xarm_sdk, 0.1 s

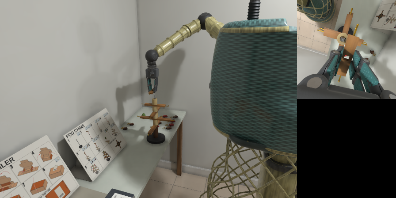R 638 -285 378, 0 0 -100, 99 11 0, 25. Base. Camera 49 1016 803, 41 -85 -33, -91 -42 -4
arm.set_servo_cartesian([638.4, -285.4, 378.1, -179.9, 0.0, 96.2])
arm.set_gripper_position(192)
base.move(0.0, 0.0, 0.0)

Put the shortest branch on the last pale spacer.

arm.set_servo_cartesian([620.3, -265.3, 371.9, -180.0, -0.1, 96.3])
arm.set_gripper_position(3)
